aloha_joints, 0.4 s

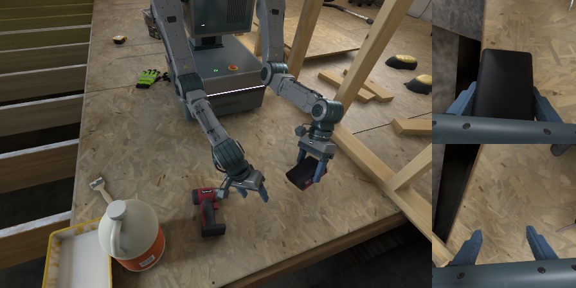R joints 48 -3 47 22 -79 49, 803 -124 147, 26 40 -88, -68 -57 -46, 67. L joints 44 -11 60 6 -79 -87, 801 68 191, 40 -27 -87, -91 0 -42, 75. Torso joints 80. Camera 1085 -377 773, -63 25 -73, 33 94 3
[0.770, -0.192, 1.050, 0.097, -1.375, -1.523, 0.68, 0.837, -0.048, 0.827, 0.383, -1.377, 0.851, 0.61, 0.080]

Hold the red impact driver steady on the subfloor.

[0.769, -0.192, 1.058, 0.099, -1.378, -1.522, 0.59, 0.896, 0.038, 0.652, 0.215, -1.379, 0.341, 0.60, 0.080]
